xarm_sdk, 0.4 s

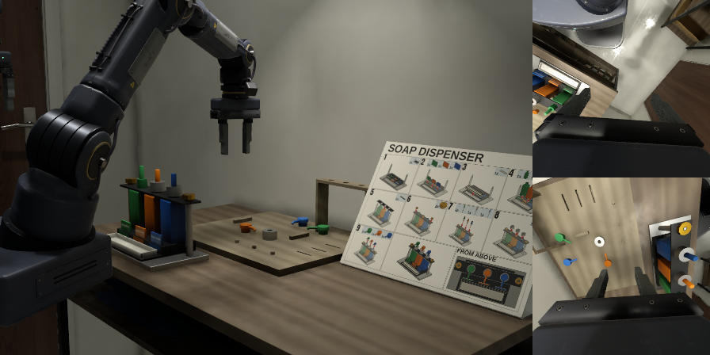R 553 -285 1020, 0 0 -100, -80 60 0, 48. L 311 230 1123, 0 0 -100, 0 100 0, 110. Base. Camera -790 -903 1192, 92 37 -16, 37 -93 0
right.set_servo_cartesian([553.3, -284.9, 1019.9, 179.9, 0.1, -126.6])
right.set_gripper_position(371)
left.set_servo_cartesian([311.2, 230.4, 1123.4, -180.0, -0.1, -180.0])
left.set_gripper_position(850)
base.move(0.0, 0.0, 0.0)

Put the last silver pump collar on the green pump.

right.set_servo_cartesian([574.6, -320.5, 985.7, 180.0, 0.3, -85.0])
left.set_servo_cartesian([311.2, 230.6, 1123.3, -180.0, 0.0, -180.0])
base.move(-0.1, 0.1, 0.0)
